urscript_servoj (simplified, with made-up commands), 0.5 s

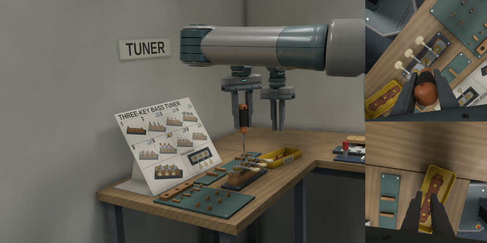R joints 82 73 -89 121 -96 85 -34, 475 -414 127, 0 0 -100, -99 14 0, 18. L joints 94 3 -92 96 94 -87 -135, 517 -113 201, 0 0 -100, 75 66 0, 33. Torso joints 789. Base. Camera 66 1153 475, 47 -86 -19, -88 -46 -6
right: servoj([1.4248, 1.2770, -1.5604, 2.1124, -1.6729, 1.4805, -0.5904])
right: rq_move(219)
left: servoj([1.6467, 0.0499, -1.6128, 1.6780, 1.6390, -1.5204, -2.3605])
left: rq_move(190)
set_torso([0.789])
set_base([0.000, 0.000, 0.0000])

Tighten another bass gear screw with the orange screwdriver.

right: servoj([1.4247, 1.2775, -1.5606, 2.1134, -1.6734, 1.4802, -0.5900])
left: servoj([1.6527, 0.0497, -1.6052, 1.6749, 1.6483, -1.5287, -2.4147])
left: rq_move(209)
set_base([0.000, 0.000, -0.0002])
